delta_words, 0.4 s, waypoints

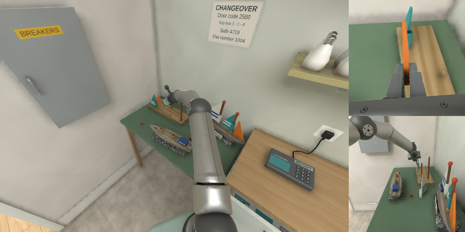R -81 623 887, -46 64 61, 71 -15 69, 7. Head -19 41. Camera 1608, 0 66 75, 100 0 0

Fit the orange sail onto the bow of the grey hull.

R left 3 up 15 near 41 tipaway 13 ccw 25 tipright 22 close 7 E500500
